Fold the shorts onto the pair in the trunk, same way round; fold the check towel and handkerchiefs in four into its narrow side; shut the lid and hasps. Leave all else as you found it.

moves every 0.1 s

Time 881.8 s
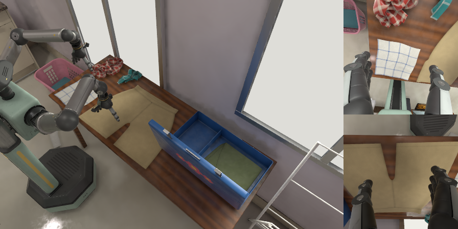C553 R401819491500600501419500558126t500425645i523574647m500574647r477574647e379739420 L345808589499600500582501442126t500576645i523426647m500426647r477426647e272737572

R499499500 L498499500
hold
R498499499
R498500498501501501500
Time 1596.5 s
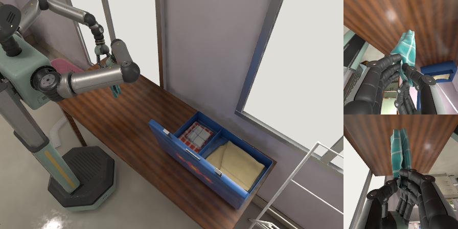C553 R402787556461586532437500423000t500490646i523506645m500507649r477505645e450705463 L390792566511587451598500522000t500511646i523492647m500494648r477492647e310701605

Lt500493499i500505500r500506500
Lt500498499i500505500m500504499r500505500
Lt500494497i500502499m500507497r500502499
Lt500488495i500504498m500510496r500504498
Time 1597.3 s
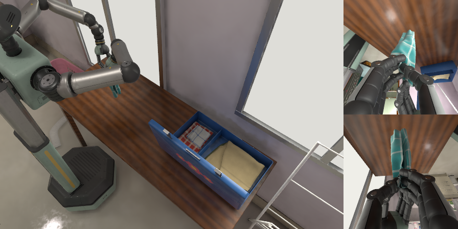C553 R402787556461586532437500423000t500490646i523506645m500507649r477504644e450705463 L390792566511587451598500522000t500506645i523502644m500491649r477503645e310701605

hold
Lr500501499
hold
hold
hold
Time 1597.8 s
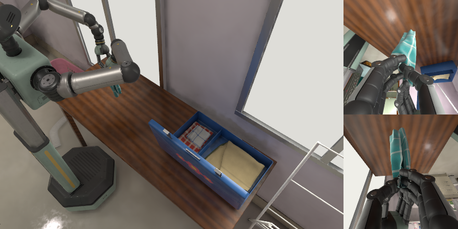C553 R402787556461586532437500423000t500490646i523506645m500507649r477504644e450705463 L390792566511587451598500522000t500505645i523503644m500491650r477504644e310701605

hold
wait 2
Li500498500r500498500
Li500496500r500497500
Lr500496500
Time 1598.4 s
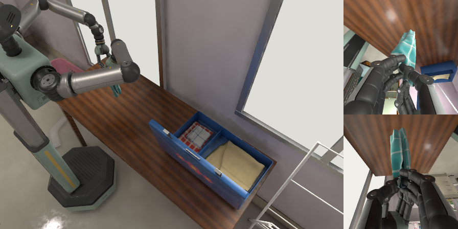C553 R402787556461586532437500423000t500490646i523506645m500507649r477504644e450705463 L390792566511587451598500522000t500505645i523501644m500491650r477502644e310701605

Li500495501r500496501
Li500494502r500495502
Li500494502r500495502
Li500494502r500495501
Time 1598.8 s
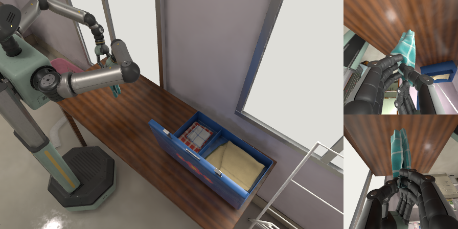C553 R402787556461586532437500423000t500490646i523506645m500507649r477504644e450705463 L390792566511587451598500522000t500505645i523495645m500491650r477497646e310701605

Li500495502r500495501
Li500495501r500495501
Lr500496501
hold
hold
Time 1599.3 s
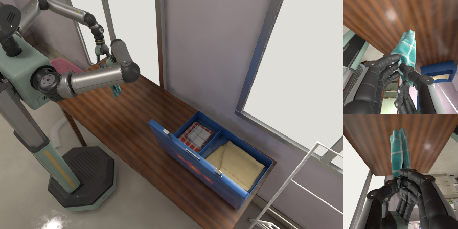C553 R402787556461586532437500423000t500490646i523506645m500507649r477504644e450705463 L390792566511587451598500522000t500505645i523489647m500491650r477491647e310701605

Li500499500
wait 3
R498499500 L497499500501499500500
R497499501 L496499501501498500500
R495500501501500500500 L495498503501497500500
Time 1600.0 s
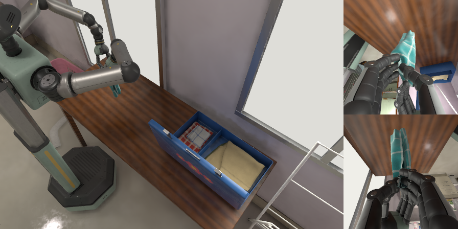C553 R402787556461586532437500423000t500490646i523506645m500507649r477504644e450705463 L390792566512587453597500524000t500505645i523489647m500491650r477491647e309700606

R495500502501501501500 L493498504501496500500
R494500503501501501500 L492498504501494501500
R493500503501501501500 L491498505502493501500
R492500503501501501500 L490498507503492501500
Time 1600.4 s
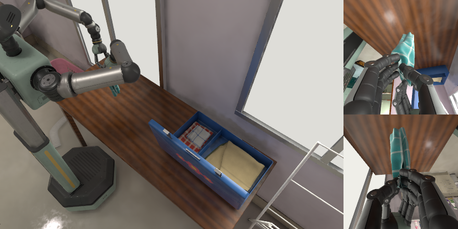C553 R400787558460585534435500424000t500490646i523506645m500507649r477504644e450706464 L387792569515589456595500533000t500505645i523489647m500491650r477491647e304700607

R491500504501501501500e500500505 L489498507503491501500
R491500505501501501500e499499507 L488498507502491501500
R491500505502501502500 L488497507502491501500
R491501504502501502500 L489497507503491501500
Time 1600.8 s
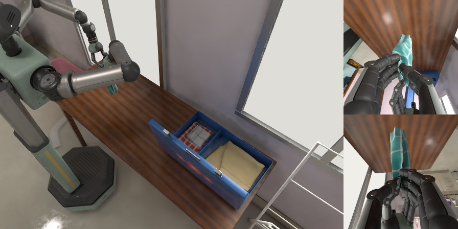C553 R396788560459584536434500425000t500490646i523506645m500507649r477504644e450707465 L382791572519591462589500546000t500505645i523489647m500491650r477491647e298700610

R491501504 L490498507503491501500
R491500504501501501500 L490498506504492503500e495493500
R492500505501502500500 L490497506505493504500
R492501504500502500500 L490497506505493504500
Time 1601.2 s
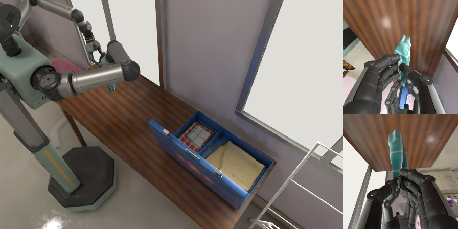C553 R393788562459583538433500426000t500490646i523506645m500507649r477504644e450708467 L378790576520594471583500556000t500505644i523489647m500491650r477491647e294697610

R491501504500502500500 L490498506505492505500
R491500505 L490498507506492505500
R491500504500501500500 L490498506506493504500
R493500504500502500500 L491498505505494504500
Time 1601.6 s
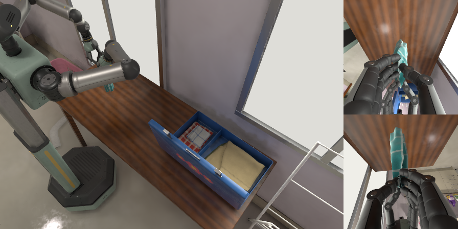C553 R389789565459583539431500427000t500490646i523506645m500507649r477504644e449709471 L374790579516597481576500565000t500505644i523489647m500491650r477491647e294694609

R493500503 L492498504504494504500
R494500502 L494498503504495503500
R495500502500501500500 L495498503503496502500
R496500501 L496499502502497502500
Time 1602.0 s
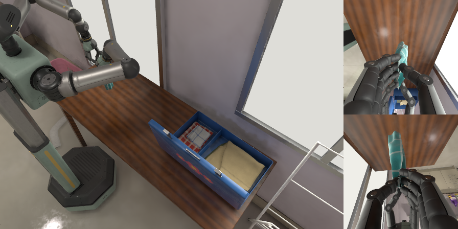C553 R387789566460583539430500429000t500490646i523506645m500507649r477504644e448709473 L372789581513598487571500571000t500505644i523489647m500491650r477491647e294692609

R497499500 L496499501502498501500
R498499500 L498499500
hold
hold
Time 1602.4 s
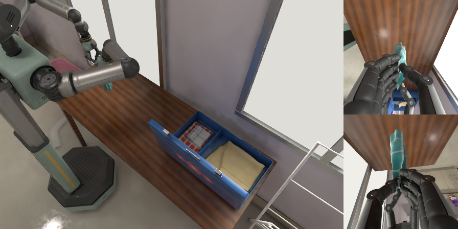C553 R386789566460583539430500429000t500490646i523506645m500507649r477504644e448709474 L371789581513598488570499571000t500505644i523489647m500491650r477491647e295692608

hold
hold
hold
hold
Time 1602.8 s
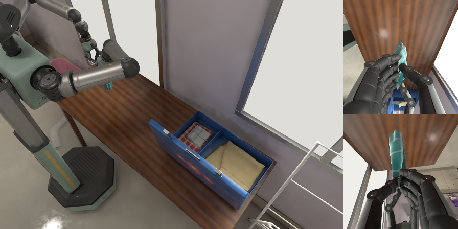C553 R387789566460583539430500429000t500490646i523506645m500507649r477504644e448709474 L371789581513598488570500571000t500505644i523489647m500491650r477491647e295692608

hold
hold
hold
hold
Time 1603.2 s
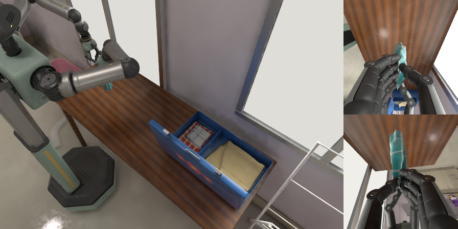C553 R387789566460583539430500429000t500490646i523506645m500507649r477504644e448709474 L371789581513598488570500571000t500505644i523489647m500491650r477491647e295692608

hold
hold
R499500499501500500500 L499498499500500501500
R499500499502500501500 L499497499501500501500
R499501499503500503500 L500496499501500501500
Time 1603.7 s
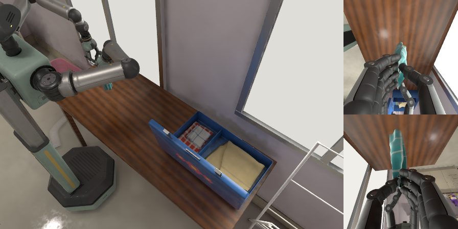C553 R386790567460582540430501429000t500490646i523506645m500507649r477504644e449710473 L371789581512599489570500571000t500505644i523489647m500491650r477491647e295691608

R499501499504500504500 L500495498502500502500
R499502499505500505500 L500494498502500502500
R499502499505500506500 L500493498502500503500
R499503499505500506500 L500493498503500503500
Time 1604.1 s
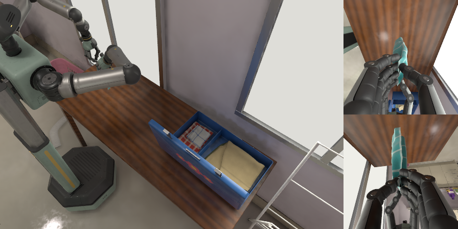C553 R386791567454576546430500429000t500490646i523506645m500507649r477504644e450715468 L372787581508599491570500571000t500505644i523489647m500491650r477490647e298689606

R499503499506500506500 L500493498503500503500
R499503500506500506500 L500493499503500503500
R498502500506500506500 L500492498503500502500
R498502499506500506500 L499492498502499502500
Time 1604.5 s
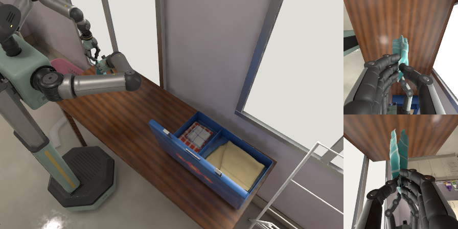C553 R386792567447567552430500428000t500490646i523506645m500507649r477504644e451720462 L372784581504600496570500571000t500505644i523489647m500491650r477490647e302686604

R499502499506500506500 L499493498502500503500
R499502500505500505500 L500494499502500503500
R499502500504501504500 L500495499502500502500
R499501500504501503500 L499496499
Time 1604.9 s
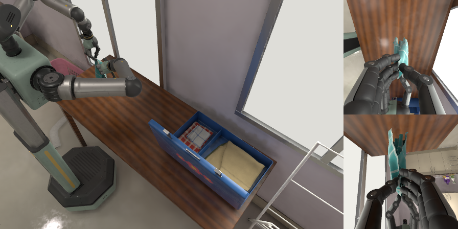C553 R386793567442559557430500429000t500490646i523506645m500507649r477504644e451725458 L372781580501600499570500572000t500505644i523489647m500491650r477490647e305684602

R499501499503500502500 L498497499501500501500
Re500498502 L498498500
hold
R498499500 L499499500
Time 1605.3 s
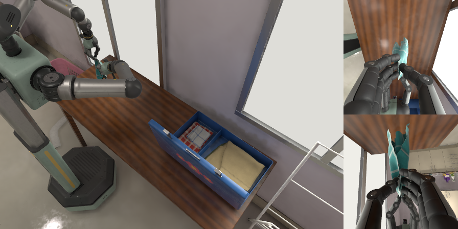C553 R386793567441556558430501429000t500490646i523506645m500507649r477504644e451725457 L372781580500600500570500572000t500505644i523489647m500491650r477490647e306683601

hold
hold
hold
hold
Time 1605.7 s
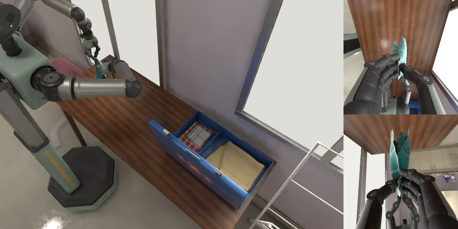C553 R386793567441556558430501429000t500490646i523506645m500507649r477504644e451725457 L372781580500600500570500572000t500505644i523489647m500491650r477490647e306683601

R498499500
hold
hold
hold
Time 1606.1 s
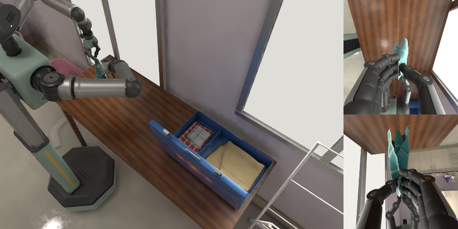C553 R386793567441556558430501429000t500490646i523506645m500507649r477504644e451725457 L372781580500600500570500572000t500505644i523489647m500491650r477490647e306683601

hold
hold
hold
hold
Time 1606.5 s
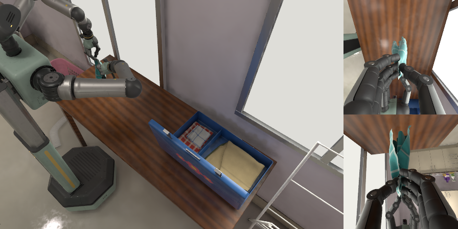C553 R386793567441556558430501429000t500490646i523506645m500507649r477504644e451725457 L372781580500600500570500572000t500505644i523489647m500491650r477490647e306683601

hold
hold
hold
hold
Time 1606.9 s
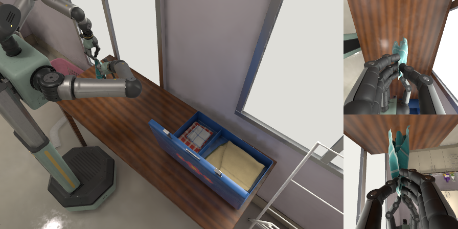C553 R386793567441556558430501429000t500490646i523506645m500507649r477504644e451725457 L372781580500600500570500572000t500505644i523489647m500491650r477490647e306683601

hold
hold
hold
hold
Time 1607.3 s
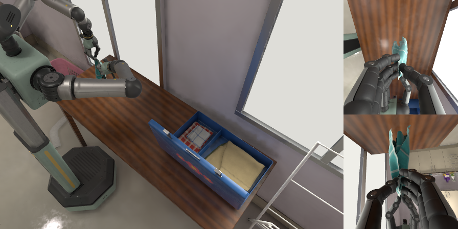C553 R386793567441556558430501429000t500490646i523506645m500507649r477504644e451725457 L372781580500600500570500572000t500505644i523489647m500491650r477490647e306683601

hold
hold
hold
hold
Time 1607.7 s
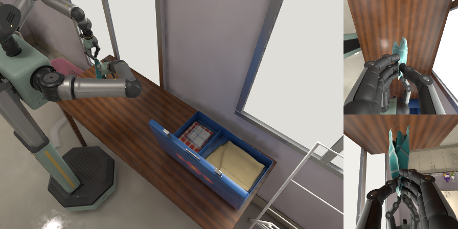C553 R386793567441556558430501429000t500490646i523506645m500507649r477504644e451725457 L372781580500600500570500572000t500505644i523489647m500491650r477490647e306683601

hold
hold
R499499499499500500500
R499498499498500499500 L498500500500500499500
R499498499498500497500 L498501500499500499500
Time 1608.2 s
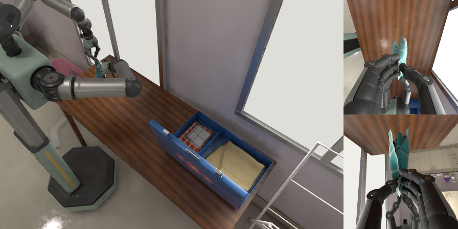C553 R386793567442558557430500429000t500490646i523506645m500507649r477504644e451725458 L372781580500600500570500572000t500505644i523489647m500491650r477490647e306683601

R498498499497500497500 L497502500498500499500
R499497499496500496500 L497502501498500498500
R500496500495500495500 L497503501498500497500
R499496500494500494500 L497503500498500497500
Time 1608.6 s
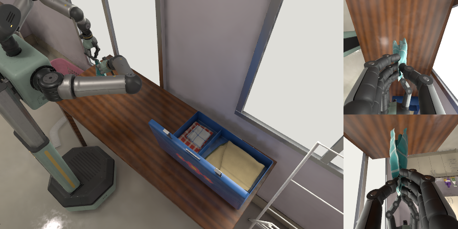C553 R386792567446565553430500429000t500490646i523506645m500507649r477504644e451721460 L372782581503600496570500572000t500505644i523489647m500491650r477490647e303685603

R499496499494500494500 L497503501498500497500e493502503
R499496498494500494500 L497504501498500497500
R500496498493499493500 L497504501497500497500
R499496499493499493500 L497504501497500497500
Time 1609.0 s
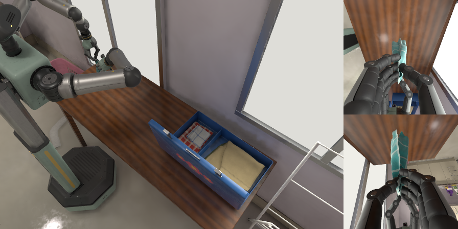C553 R386791566451574547430500428000t500490646i523506645m500507649r477504644e450716466 L371784581507600493570500571000t500505644i523489647m500491650r477490647e299686605

R499496500494500493500 L497504501498500497500
R500496499494500494500 L497504501498500498500
R500496499495500495500 L498503501498500498500
R500497499496500495500 L498502500498500498500
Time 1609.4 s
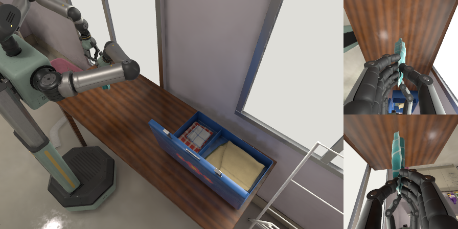C553 R387790566458581540430499428000t500490646i523506645m500507649r477504644e449710472 L371786582511599490570500571000t500505644i523489647m500491650r477490647e295689607

R500498499497500496500 L498501500
R500498499497500497500 L498501500499500499500
hold
hold
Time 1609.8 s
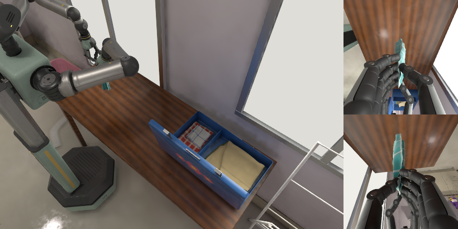C553 R387789566462585537430500428000t500490646i523506645m500507649r477504644e448708475 L370787582512599488570500571000t500505644i523489647m500491650r477490647e294690608

hold
R499499498
hold
hold
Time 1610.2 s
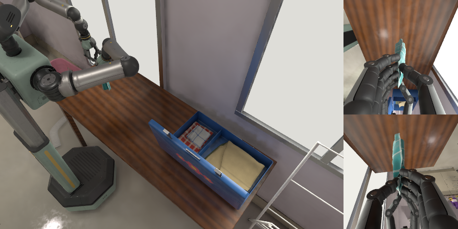C553 R387789566462585537430499428000t500490646i523506645m500507649r477504644e448708475 L370787582512599488570500571000t500505644i523489647m500491650r477490647e294690608

hold
hold
hold
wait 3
R499495499e499495502 L499496499e501497500
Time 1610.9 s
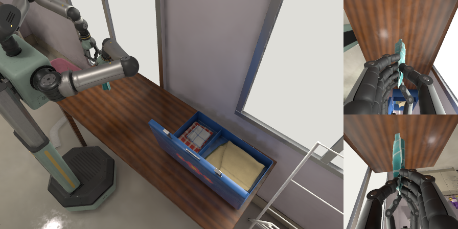C553 R387789566462585537430500428000t500490646i523506645m500507649r477504644e448708475 L370787582512599488570500571000t500505644i523489647m500491650r477490647e294690608

R499488499e499487502 L499488499e501490500
R499480499e500482502 L499480499e500483500
R499475499e500479501 L499475499e500479500
R499475499e500479501 L499476499e500479500
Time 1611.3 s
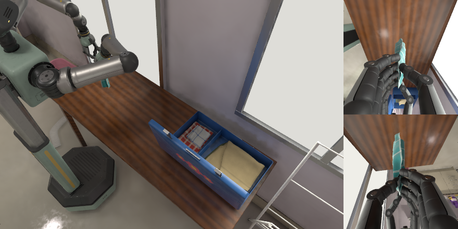C553 R387781566462585537430500428000t500490646i523506645m500507649r477504644e448700475 L371779582512599488570500571000t500505644i523489647m500491650r477490647e293683608

R499479499e500481502 L499479499e501481500
R500480499e500481502 L499480500e501481500
R500480499e500481502 L499480500e501481500
R499480499e500481502 L499480499e501481500
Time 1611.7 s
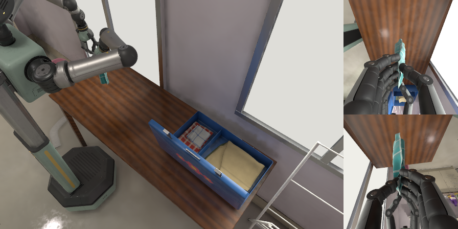C553 R387772566462585537430499428000t500490646i523506645m500507649r477504644e448691475 L371770582512599488570500571000t500505644i523489647m500491650r477490647e293674608

R499484499e500483502 L499483499e502483501
R499491499e500489503 L499491499e502489501
hold
hold
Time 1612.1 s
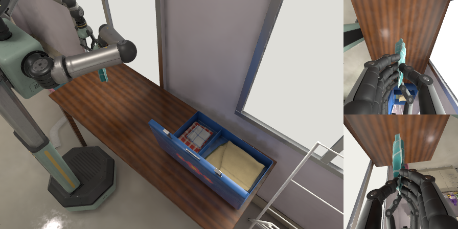C553 R387768566462585537430499428000t500490646i523506645m500507649r477504644e448686475 L370766582512599488570500571000t500505644i523489647m500491650r477490647e294669608

hold
hold
hold
hold
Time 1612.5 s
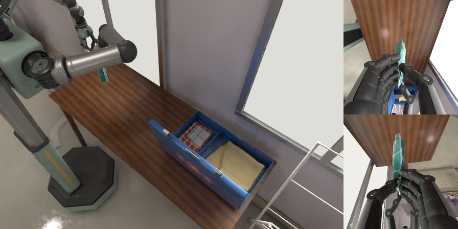C553 R387768566462585537430499428000t500490646i523506645m500507649r477504644e448686475 L371766582512599488570500571000t500505644i523489647m500491650r477490647e294669608

hold
hold
B500497500
B500493500
